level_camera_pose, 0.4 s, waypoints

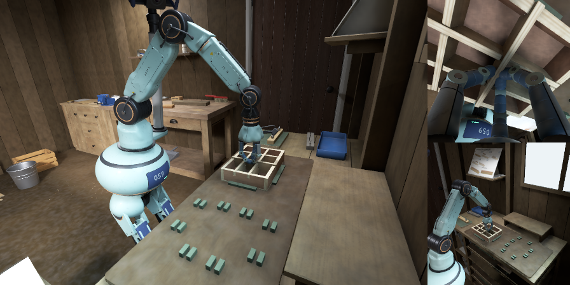R 129 380 772, 2 100 0, -52 1 -86, 3, tips 0 -13 145, 6 5 144, -3 5 145. Base. Camera 451, -2 36 93, 100 5 0
R532595443502600500448501414003t500500500i500500500m500500500 B500500500

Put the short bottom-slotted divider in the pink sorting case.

R532596443502600500448501414031t500528481i471482472m529479469 B500499500
